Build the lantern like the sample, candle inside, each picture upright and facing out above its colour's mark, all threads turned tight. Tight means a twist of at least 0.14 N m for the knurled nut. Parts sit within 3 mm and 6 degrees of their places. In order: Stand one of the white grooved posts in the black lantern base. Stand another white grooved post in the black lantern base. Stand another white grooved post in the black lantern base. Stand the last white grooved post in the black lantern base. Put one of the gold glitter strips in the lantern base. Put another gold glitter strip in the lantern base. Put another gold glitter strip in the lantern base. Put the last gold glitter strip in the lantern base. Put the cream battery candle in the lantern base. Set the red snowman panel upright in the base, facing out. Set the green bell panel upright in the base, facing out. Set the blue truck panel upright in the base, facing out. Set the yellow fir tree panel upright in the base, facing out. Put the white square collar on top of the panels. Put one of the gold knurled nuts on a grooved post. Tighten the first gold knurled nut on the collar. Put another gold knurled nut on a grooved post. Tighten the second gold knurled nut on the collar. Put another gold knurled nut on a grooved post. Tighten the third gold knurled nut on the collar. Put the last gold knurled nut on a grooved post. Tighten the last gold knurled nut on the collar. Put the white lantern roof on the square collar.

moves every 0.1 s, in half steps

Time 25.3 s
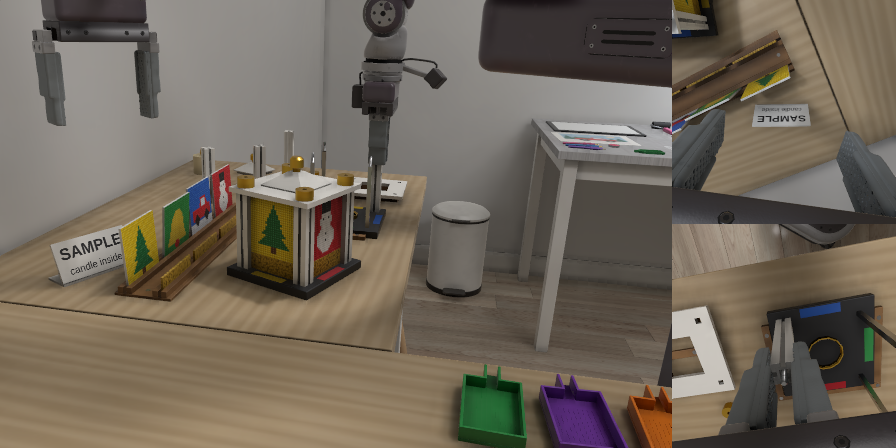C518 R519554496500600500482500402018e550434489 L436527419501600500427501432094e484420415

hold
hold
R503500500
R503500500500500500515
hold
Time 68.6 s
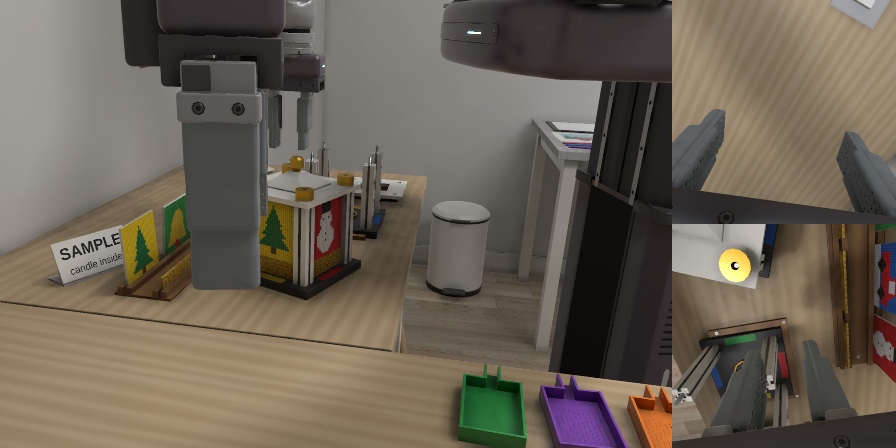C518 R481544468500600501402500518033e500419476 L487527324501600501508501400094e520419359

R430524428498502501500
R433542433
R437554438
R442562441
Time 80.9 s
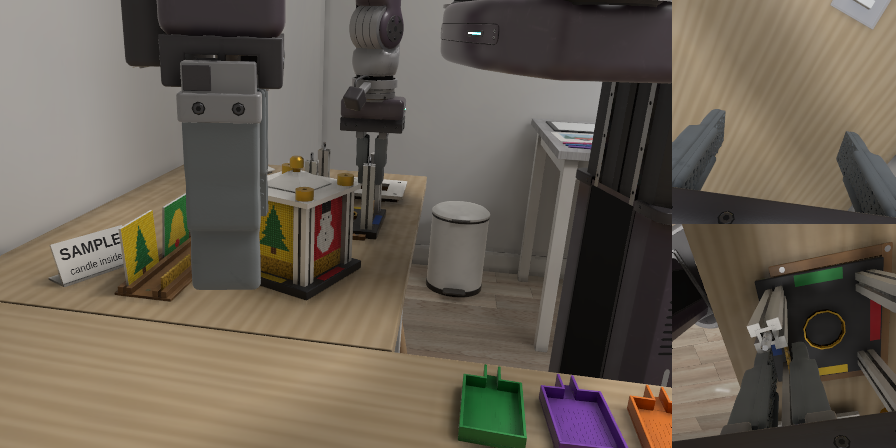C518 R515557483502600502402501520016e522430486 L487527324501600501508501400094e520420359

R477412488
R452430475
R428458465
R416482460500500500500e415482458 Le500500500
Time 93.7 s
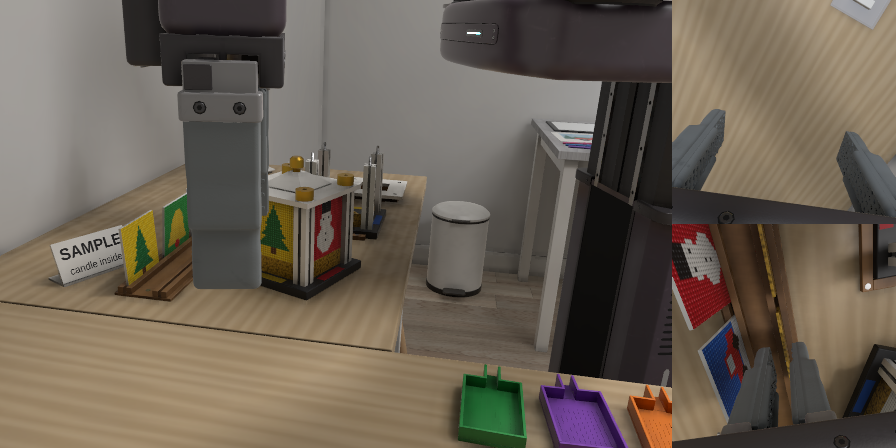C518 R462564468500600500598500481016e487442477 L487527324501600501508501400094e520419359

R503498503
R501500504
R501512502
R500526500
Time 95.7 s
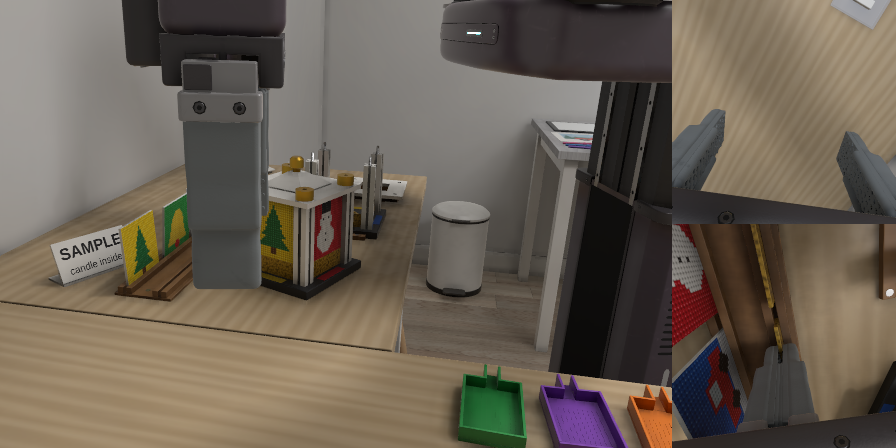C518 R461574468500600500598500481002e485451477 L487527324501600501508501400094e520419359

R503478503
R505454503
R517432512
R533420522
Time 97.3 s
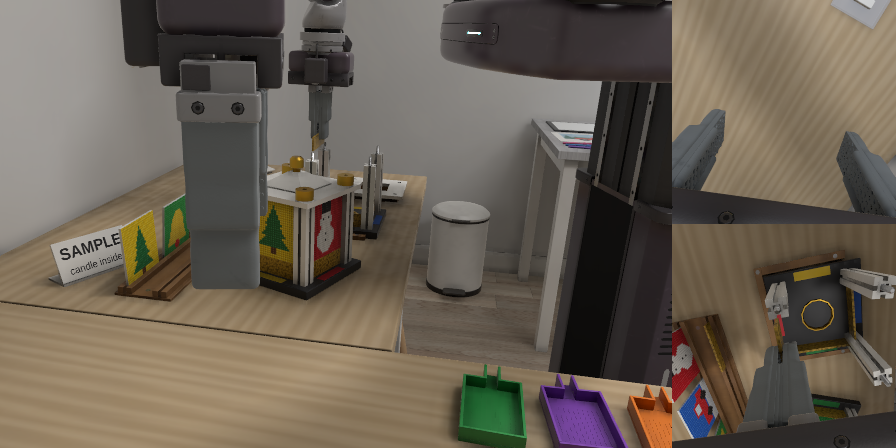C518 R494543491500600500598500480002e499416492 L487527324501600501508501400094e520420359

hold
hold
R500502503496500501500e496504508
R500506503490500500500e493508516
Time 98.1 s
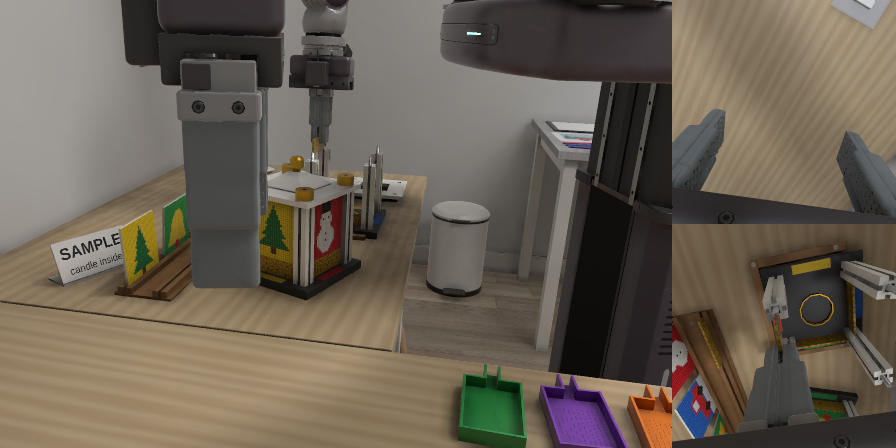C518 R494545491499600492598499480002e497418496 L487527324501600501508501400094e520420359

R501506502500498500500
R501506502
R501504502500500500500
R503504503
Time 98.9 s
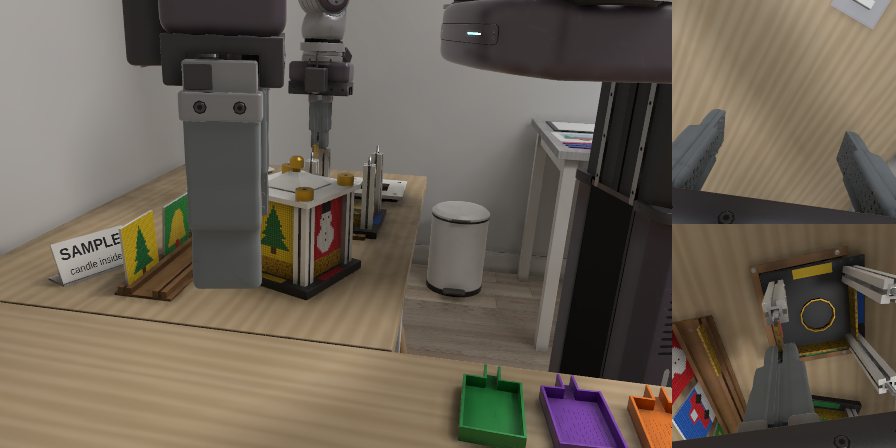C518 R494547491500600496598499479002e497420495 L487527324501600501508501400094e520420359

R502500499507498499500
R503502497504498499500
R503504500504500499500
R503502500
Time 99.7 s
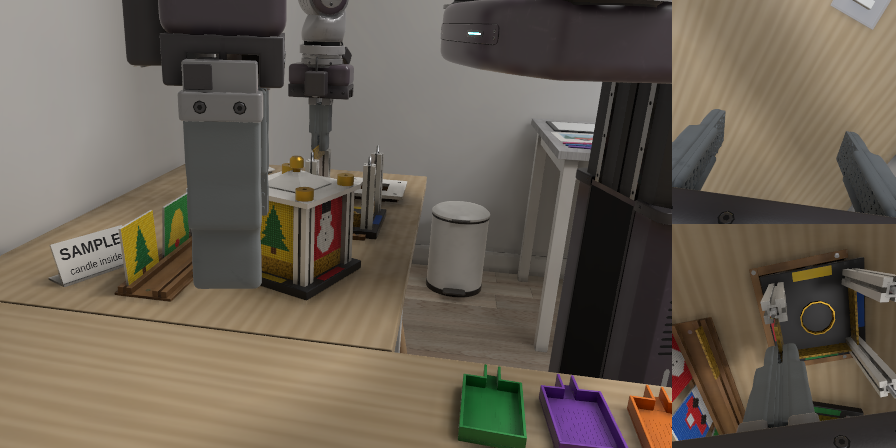C518 R494548490501600500598499480002e502421492 L487527324501600501508501400094e520420359

hold
hold
R500500503
hold
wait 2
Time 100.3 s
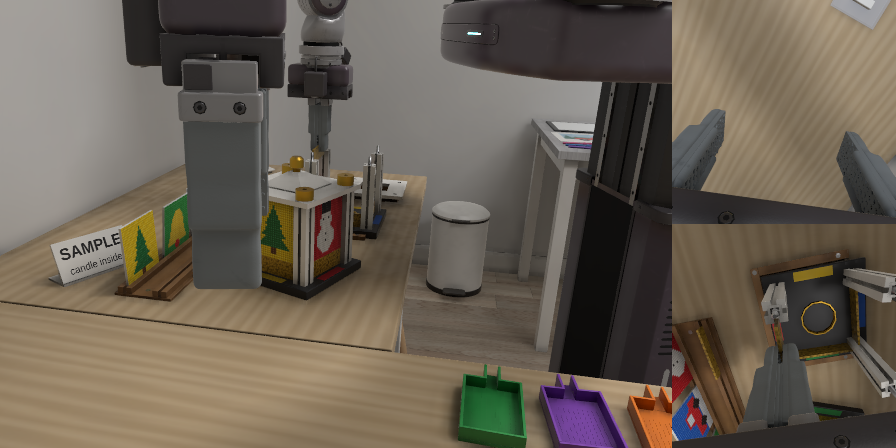C518 R494548491501600500598499480002e502421492 L487527324501600501508501400094e520420359

R501522502
R501548502
R503570503
R501580502e503582500 Le498500501
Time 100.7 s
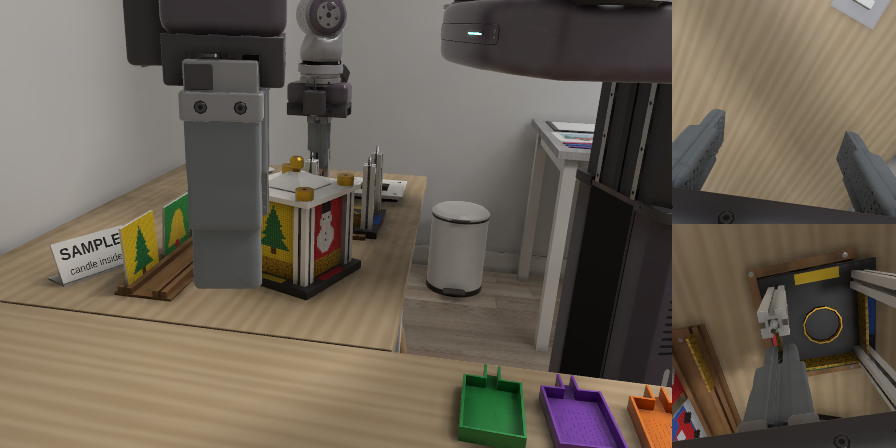C518 R494557491501600500598499480002e501430492 L487527324501600501508501400094e520420359

R501574502e507576499 Le498500501
R501560502e506562501 Le498500501
R503540503e503542500 Le500500500
R501520502
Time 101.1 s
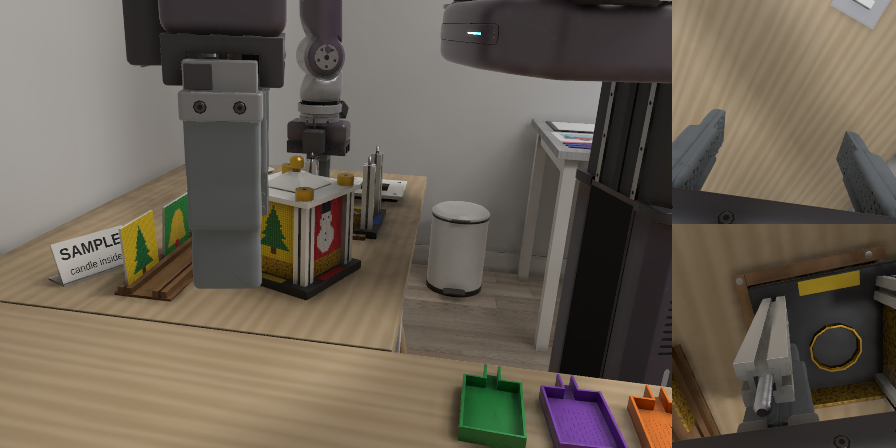C518 R494571491501600500598499480002e501444492 L487527324501600501508501400094e520419359

R501506502
hold
hold
R501500502500500500511
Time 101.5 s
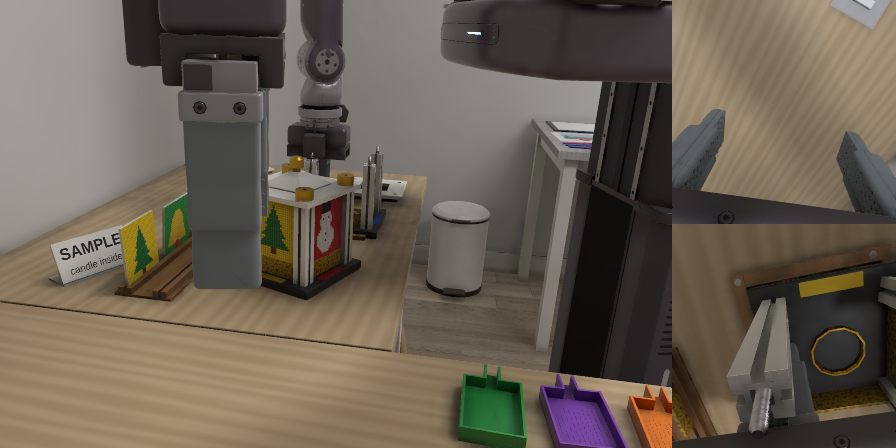C518 R494572491501600500598499480002e502445492 L487527324501600501508501400094e520419359

hold
hold
hold
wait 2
R501480502500500500503
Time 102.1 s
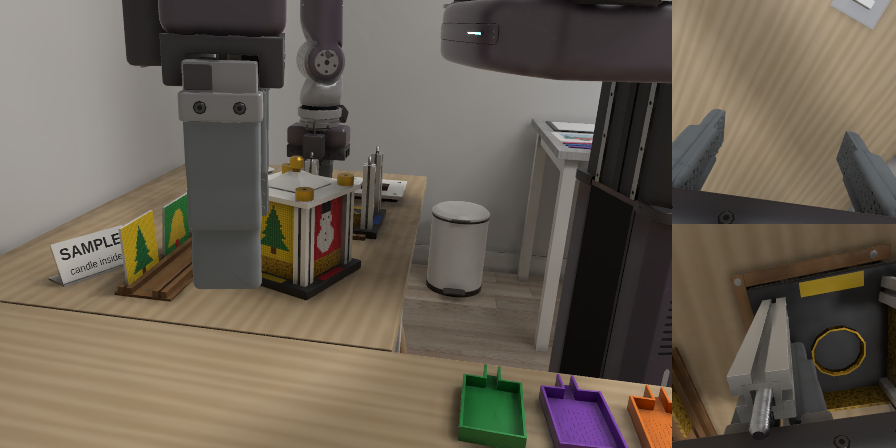C518 R494572491501600500598499480013e502445492 L487527324501600501508501400094e520419359

R498460501e494462499 Le500500500
R478454502e473456498 Le502500499
R456462502e452462500 Le502500499
R441480504e439482500 Le502500499
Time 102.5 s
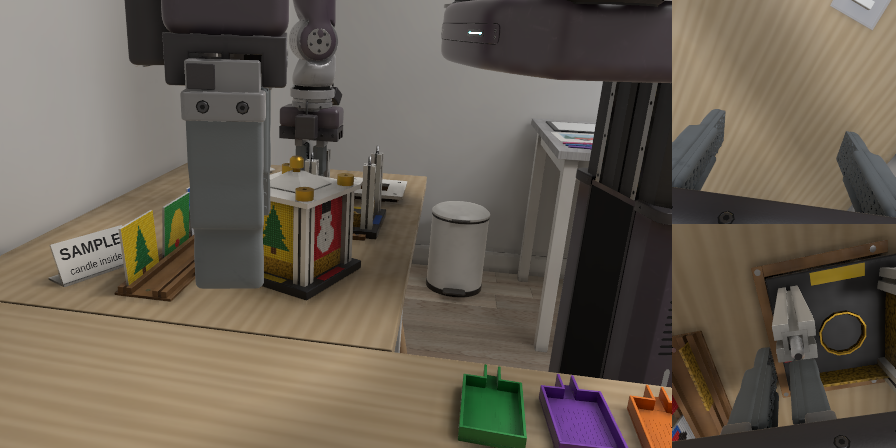C518 R490564491501600500598499480016e497437492 L488527324500600501508501400094e520419359

R436498503e435498499 Le500502500
R436504503e438506499 Le502502499
R444502501e449504500 Le501500502
R456500502500498503500e467504501 Le500500500
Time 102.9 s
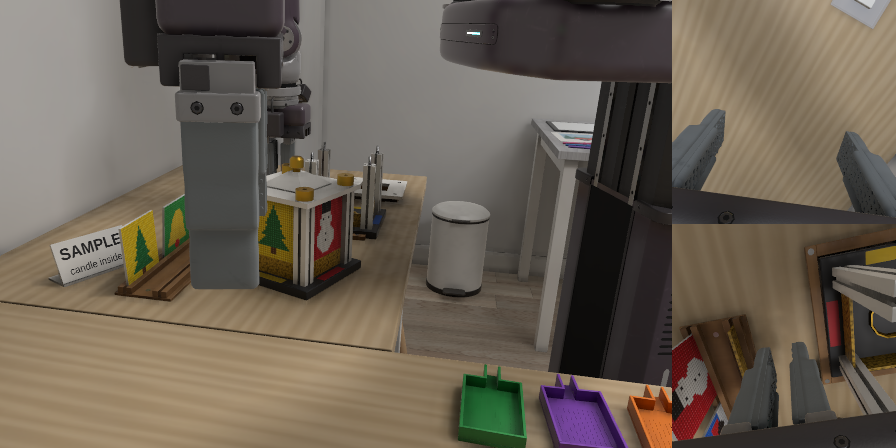C518 R477564491502600500598498480016e485437492 L487527324501600501508501400094e520419359

R462500500e484506503 Le500502500
R462498500e494506505
R463498502e497506505
R466498502e497506505
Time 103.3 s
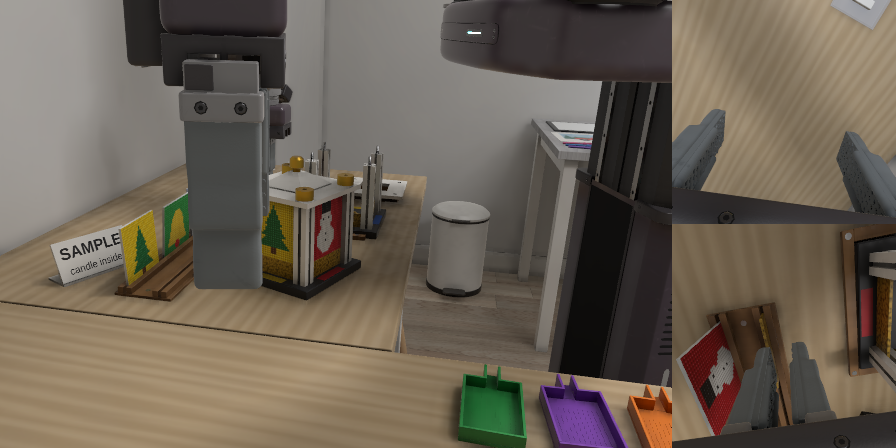C518 R469564491501600500598499481016e483438493 L487527324501600501508501400094e520419359

R477498500498500501500e498504504
Re498504504
R498498501
hold
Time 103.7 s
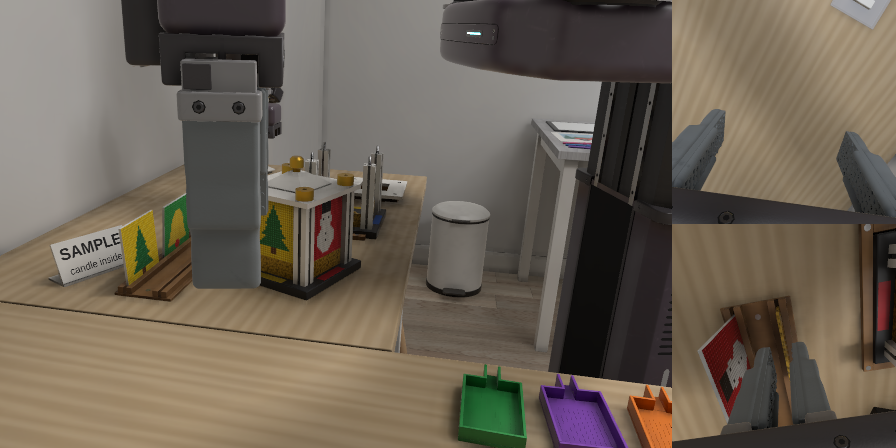C518 R466564491501600500598499481016e483439493 L487527324501600501508501400094e520419359

hold
R501508502
R501520502
R501532502
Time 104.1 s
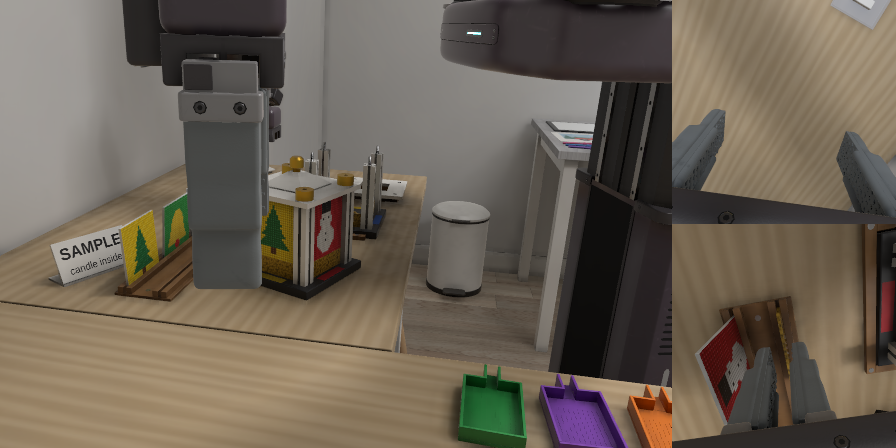C518 R466566491500600500598500481016e482441493 L487527324501600501508501400094e520419359

R501540502
R501536502
R501524502
R503512503
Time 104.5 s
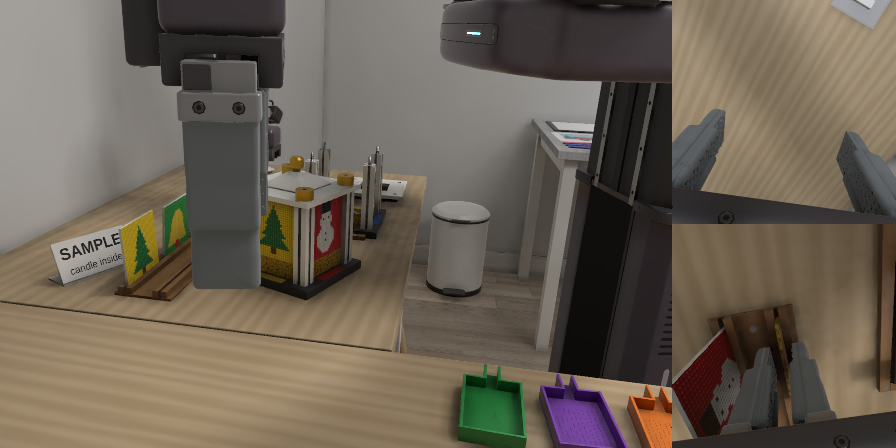C518 R466574491501600500598499481016e480448493 L487527324501600501508501400094e520419359

hold
hold
R501498502499500498484
hold
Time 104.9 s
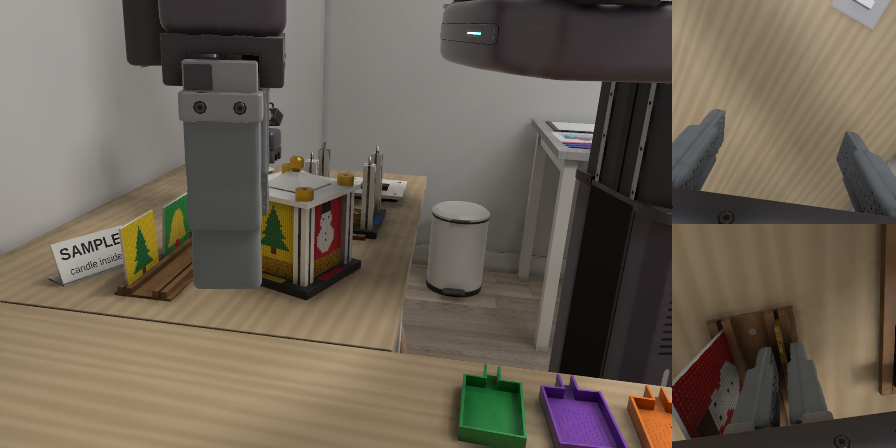C518 R466574491501600500598499481002e480448493 L487527324501600501508501400094e520419359

hold
hold
R501478502
R504454502500496500500
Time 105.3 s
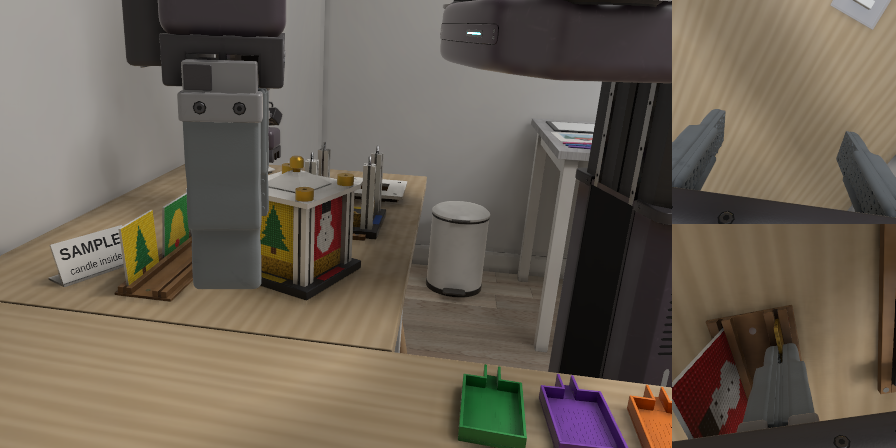C518 R466573491501600499598499481002e480447493 L487527324501600501508501400094e520419359

R522430505501476502500
R542418510500450500500
R556416512500432500500
R562418514500422500500
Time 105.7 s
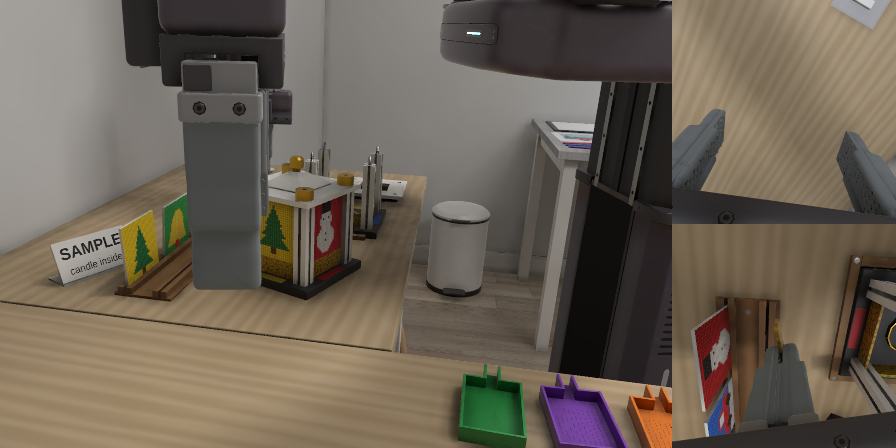C518 R471559492500600500600500505002e486431494 L487527324501600501508501400094e520419359

R568424515500418500500
R574432515500414497500
R581446517500414497500
R586462518499418498500e552462514 Le500500500
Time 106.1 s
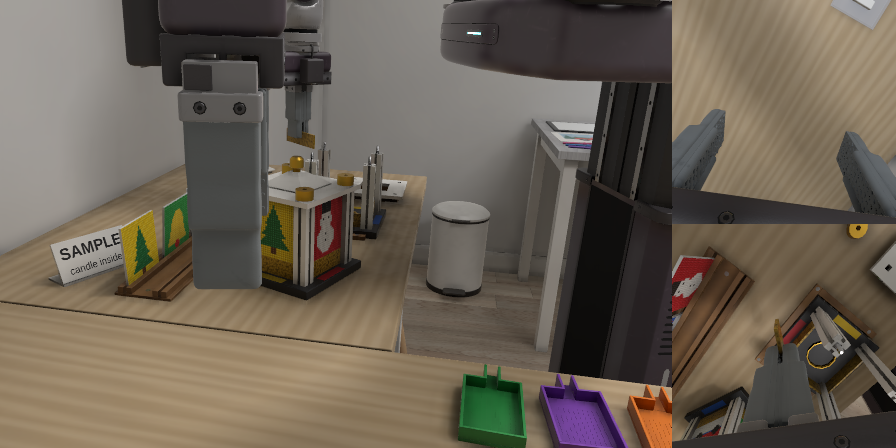C518 R487543495500600500575500566002e495416496 L487527324501600501508501400094e520419359

R589484518500418500500e547482511 Le502500499
R589504518500420500500
R567514516502436499500
R535518508499456498500
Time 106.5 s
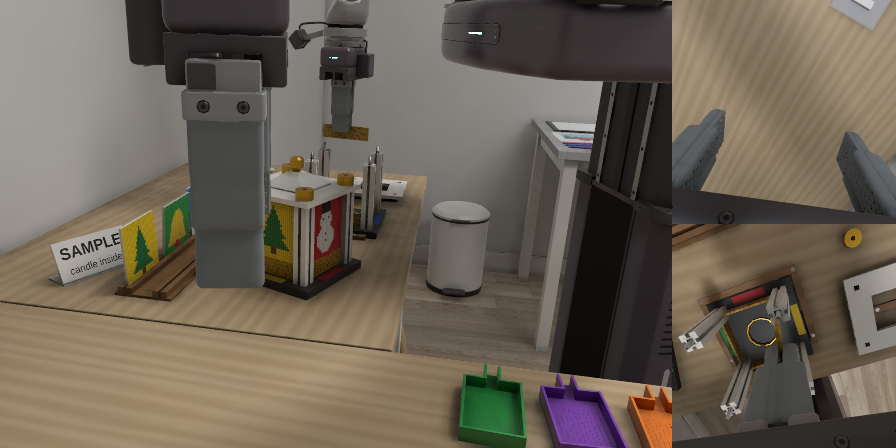C518 R503541498500600500534500594002e501415498 L488527324501600501508501400094e520420359

R514514504499476498500
R505506503500492500500
hold
hold
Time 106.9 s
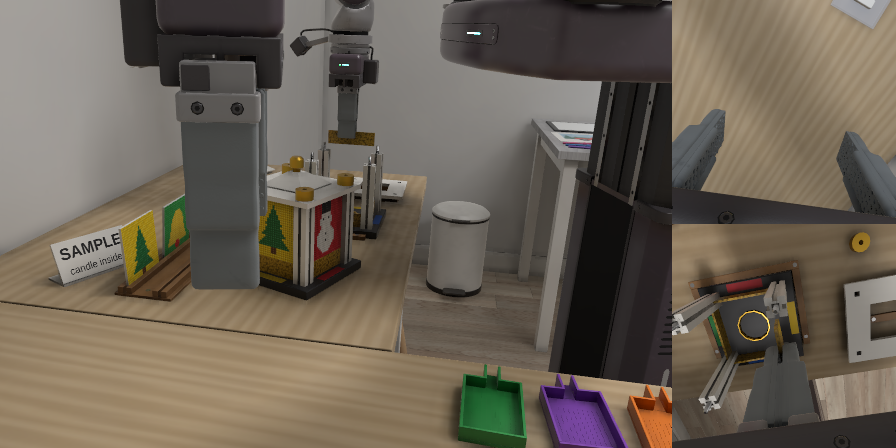C518 R505544498501600500519500598002e500417498 L487527324501600501508501400094e520420359

R501504502498498491500
R501508502497498484500
R501508504497498487500
R501506504
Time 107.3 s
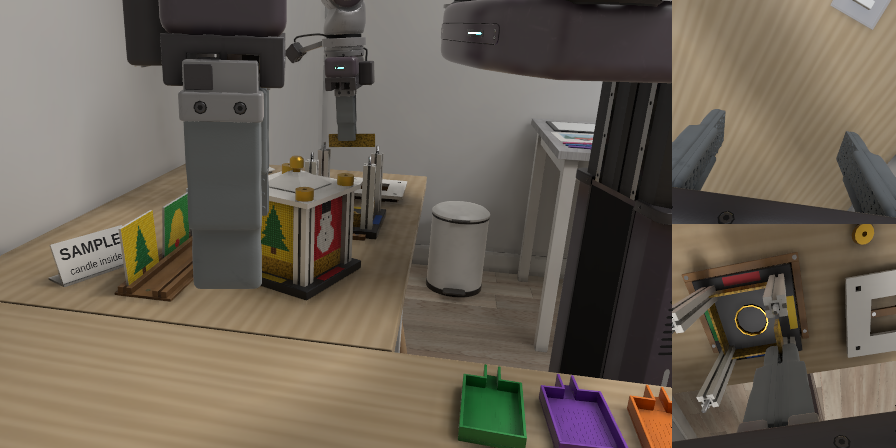C518 R505545498508600498518500598002e498418499 L487527324501600501508501400094e520420359

R503504503
R503504500
R501506502
R500506503500502500500
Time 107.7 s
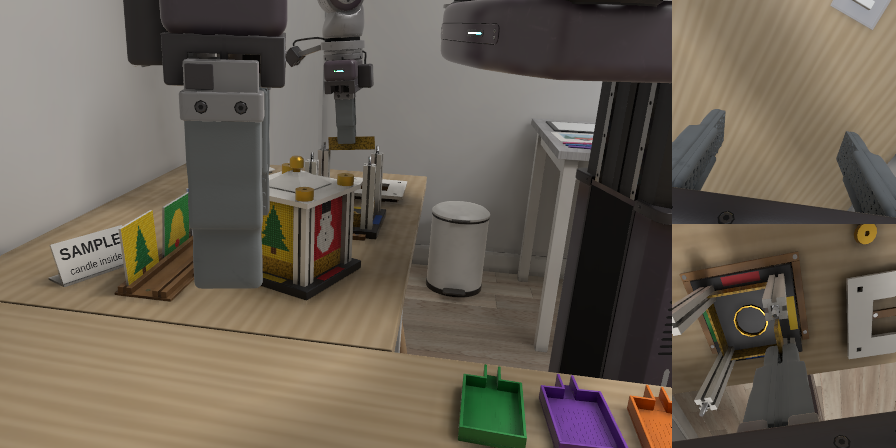C518 R505547498508600498518500598002e497419499 L487527324501600501508501400094e520419359

R500504503501502502500
R500502503
R500502500502500506500
R501502502502500509500
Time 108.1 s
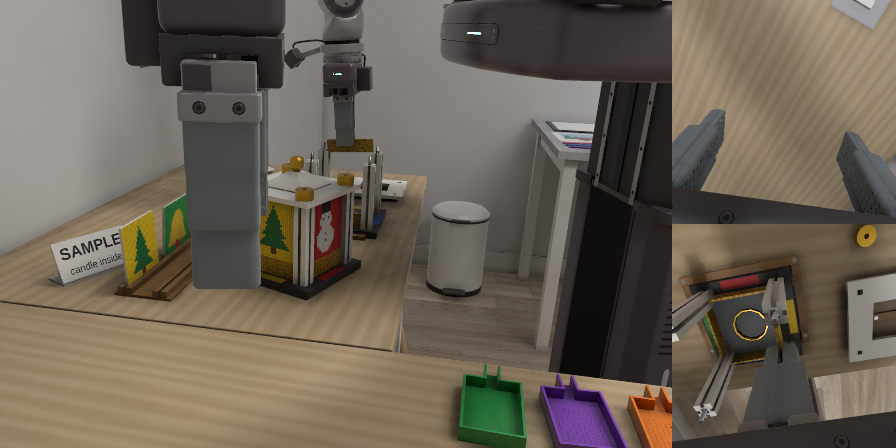C518 R505547498508600499519500598002e497420499 L487527324501600501508501400094e520420359

R504502502500498510500
R504502502501498507500
R503502503501498504500
R503502503501500504500
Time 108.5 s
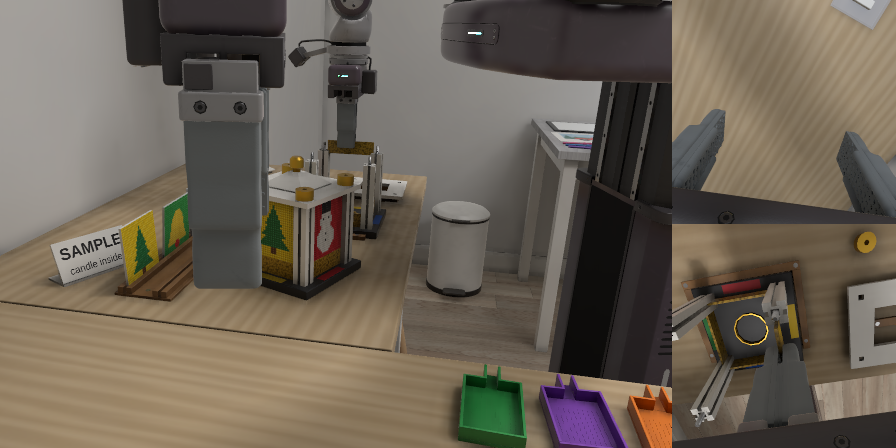C518 R505548498502600500518500598002e498421498 L487527324501600501508501400094e520420359

hold
hold
hold
R503522500
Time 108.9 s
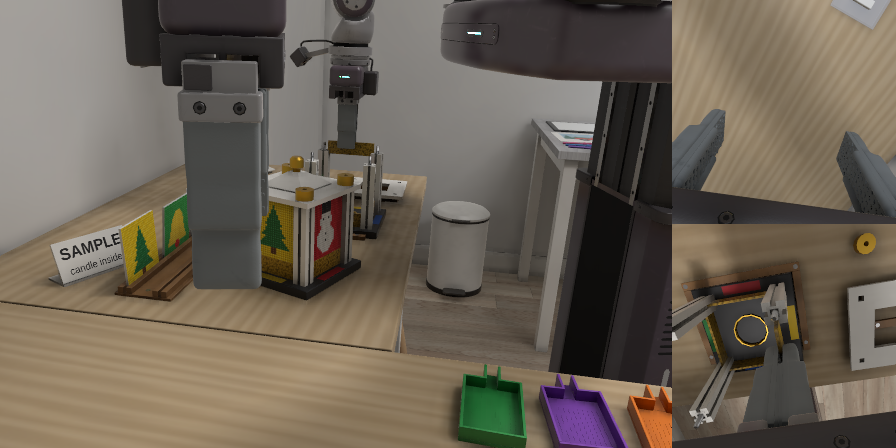C518 R505548498500600500518500598002e498421498 L487527324501600501508501400094e520419359

R501548502
R501572502
R501580502
R501576502
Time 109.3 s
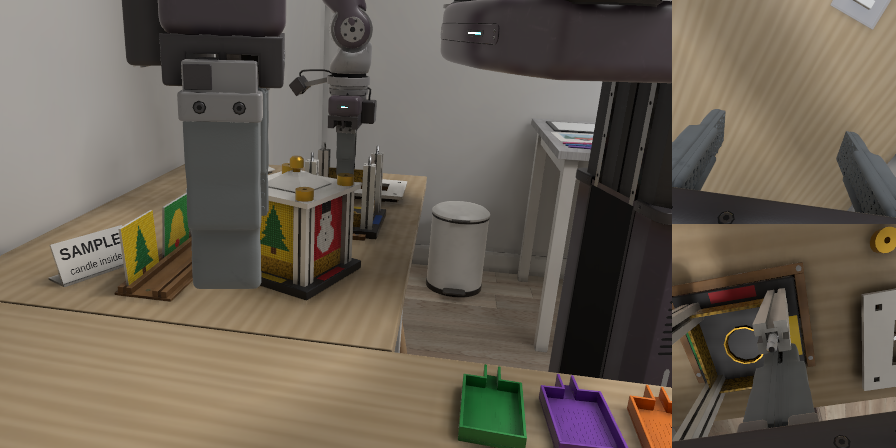C518 R505562498501600500518499598002e491436497 L487527324501600501508501400094e520420359

R501560502
R504540502
R503522503
hold
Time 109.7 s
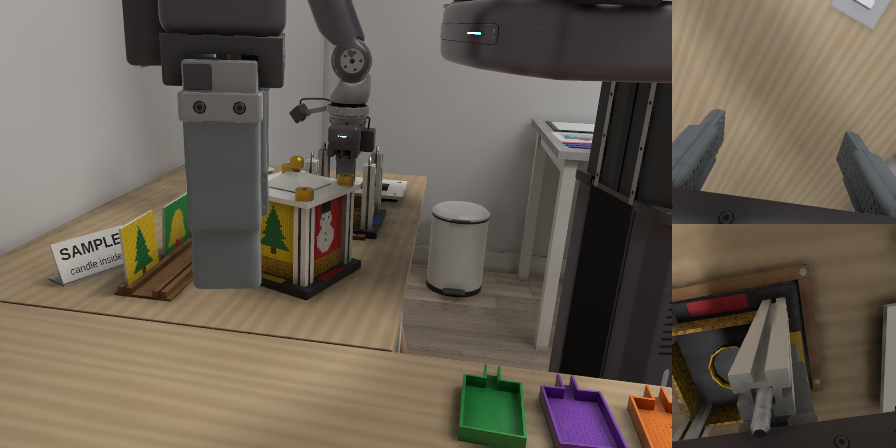C518 R506572498500600500518500598002e488447497 L487527324501600501508501400094e520419359

hold
hold
R501500502500500500511
hold
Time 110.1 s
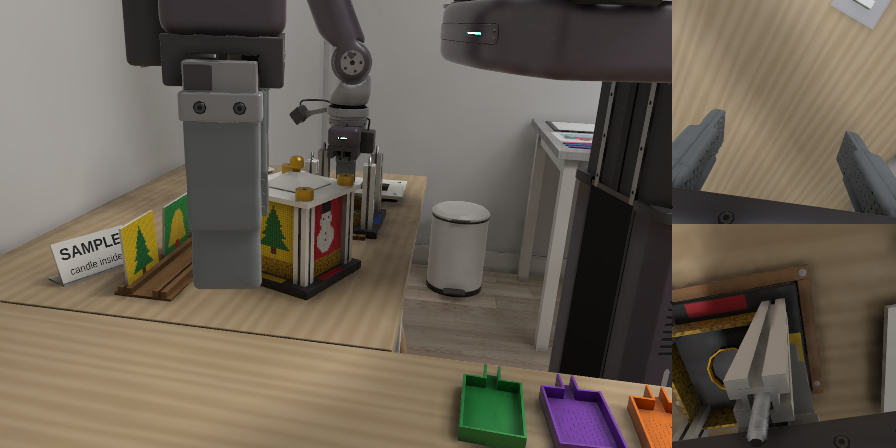C518 R506572498500600500518500598002e488447497 L487527324501600501508501400094e520419359

hold
R501498502
hold
hold
R501478502
